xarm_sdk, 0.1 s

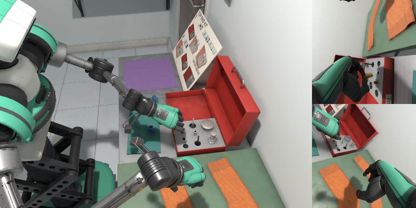R 543 -338 192, 0 0 -100, 87 49 0, 28, tips 15 17 124, 15 77 126, 6 44 74, -10 40 66, -21 39 60. L 581 -65 103, 52 29 -81, -68 71 -18, 0, tips 18 -35 106, 19 -54 108, 6 -45 65, -10 -42 58, -22 -41 53. Base. Camera 448 -660 836, 6 71 -70, 99 -12 -3
right.set_servo_cartesian([542.8, -338.1, 192.3, -179.9, 0.0, 119.6])
right.set_gripper_position(250)
right.move_thumb(14.8, 16.9, 124.5)
right.move_index(14.7, 76.6, 125.8)
right.move_middle(6.4, 43.7, 74.3)
right.move_ring(-9.5, 40.0, 65.9)
right.move_little(-21.4, 38.8, 59.9)
left.set_servo_cartesian([581.2, -65.0, 103.0, -167.3, 34.3, -129.1])
left.set_gripper_position(0)
left.move_thumb(17.7, -34.6, 106.2)
left.move_index(19.4, -53.7, 108.1)
left.move_middle(6.1, -44.6, 65.3)
left.move_ring(-10.1, -42.1, 58.0)
left.move_little(-21.7, -41.1, 52.7)
base.move(0.0, 0.0, 0.0)

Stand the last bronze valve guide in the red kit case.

right.set_servo_cartesian([542.9, -338.2, 192.1, -179.9, 0.0, 119.6])
right.set_gripper_position(246)
right.move_thumb(14.8, 17.0, 124.5)
right.move_index(14.6, 76.5, 125.8)
right.move_middle(6.4, 44.0, 74.3)
right.move_ring(-9.6, 40.0, 65.8)
right.move_little(-21.3, 38.7, 59.9)
left.set_servo_cartesian([604.9, -70.3, 88.9, -168.2, 46.7, -137.1])
left.set_gripper_position(5)
left.move_thumb(17.7, -39.5, 104.3)
left.move_index(19.8, -48.4, 105.1)
left.move_middle(6.1, -44.6, 64.2)
left.move_ring(-10.1, -43.0, 56.3)
left.move_little(-21.6, -41.6, 51.5)
